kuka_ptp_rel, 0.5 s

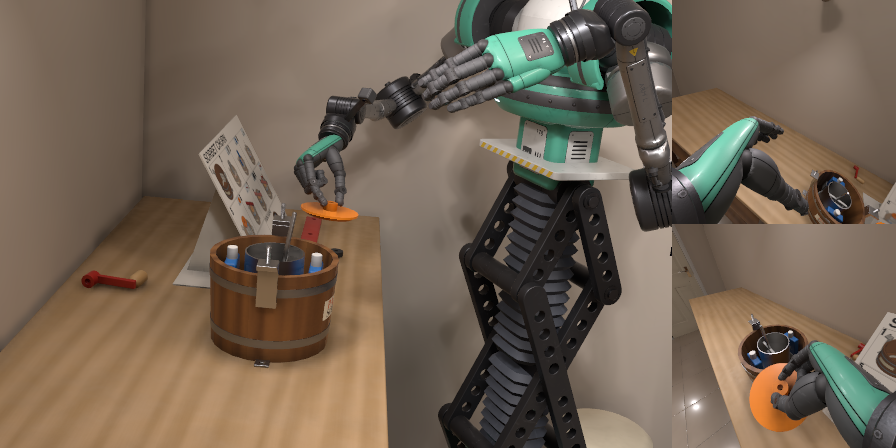R joints 25 40 -46 112 47 -44 51, 440 -5 213, -9 64 -77, 98 19 4, 11, tips 15 26 124, 16 60 125, 6 45 62, -10 43 56, -22 42 51. L joints 13 43 39 113 72 -88 41, 438 410 488, 36 -68 -63, -91 -42 -6, 96, tips 15 12 123, 21 -106 124, 4 -106 125, -13 -107 122, -28 -104 102. Torso joints 444. Base. Camera 1021 1459 645, -36 -89 -29, -93 35 8

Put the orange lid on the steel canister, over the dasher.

R: PTP_REL {A1 16.75, A2 -18.01, A3 -4.06, A4 -17.67, A5 0.87, A6 -6.63, A7 -5.79}
R: GRIP(0.0)
L: PTP_REL {A1 -0.05, A2 -0.03, A3 0.09, A4 0.17, A5 0.01, A6 -0.06, A7 0.07}
